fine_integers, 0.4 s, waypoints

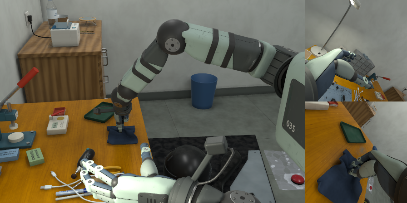R 498 -502 24, 1 0 -100, -7 -100 0, 3, tips 12 28 106, 21 42 106, 5 45 106, -8 35 52. L 523 110 334, 32 -95 3, -95 -32 4, 81, tips 13 10 103, 18 -89 104, 3 -89 105, -11 -90 102. Camera 527 520 628, -13 -89 -44, -99 14 0
49812,-50211,2387,31359,-1116,98,271,1204,2822,10564,2067,4228,10563,507,4477,10610,-815,3478,5189,52339,10984,33372,14291,-9868,14359,8060,1260,1026,10333,1776,-8897,10428,332,-8946,10526,-1057,-9014,10208

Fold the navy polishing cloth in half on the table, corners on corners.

49787,-49995,5188,31349,-1107,101,0,1262,3809,10298,2044,3812,10409,562,4136,10440,-814,3491,5189,52287,11020,33393,14282,-9867,14375,8060,1260,1026,10333,1776,-8897,10428,332,-8946,10526,-1057,-9014,10208
